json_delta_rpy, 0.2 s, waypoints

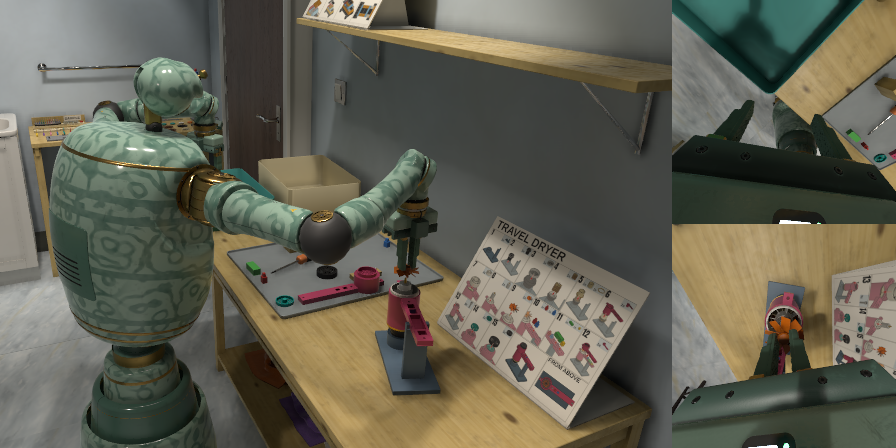R 366 -532 216, 0 0 -100, 95 -32 0, 16. L 439 301 210, 0 0 -100, 19 -98 0, 80. Base. Camera -628 -1230 792, 68 63 -38, 68 -73 3

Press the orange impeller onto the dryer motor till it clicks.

{"right": {"position": {"x": -0.8, "y": -0.7, "z": -6.5}, "rotation": {"roll": 0.0, "pitch": 0.0, "yaw": -0.1}, "grip": 0.07}, "left": {"rotation": {"roll": -0.1, "pitch": -0.1, "yaw": 0.0}}}
